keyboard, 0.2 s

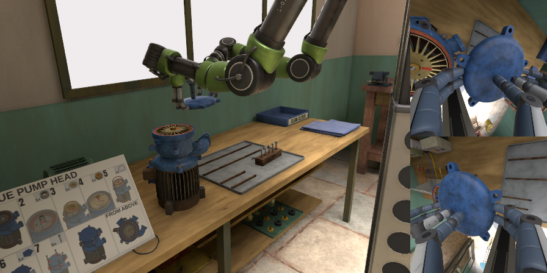R -8 207 1192, -28 90 -34, 59 44 68, 50, tips 0 -34 145, 12 33 147, -12 33 146. L -73 216 1104, 23 90 37, 47 -43 77, 50, tips 0 34 145, 12 -33 146, -12 -33 146. Base. Camera 592, -1 31 95, 100 4 0

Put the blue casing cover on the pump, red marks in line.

R> x15 L> x15 B 0 4 0.0
